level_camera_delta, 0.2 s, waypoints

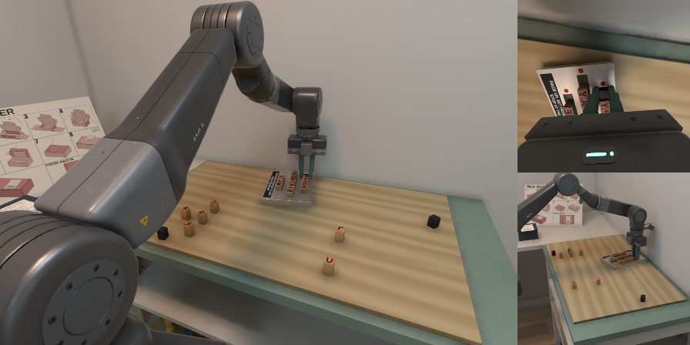R 133 377 824, 0 100 0, 98 0 -21, 17. Camera 423, -2 41 91, 100 4 0

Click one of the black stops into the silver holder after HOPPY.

R501499500500500500515
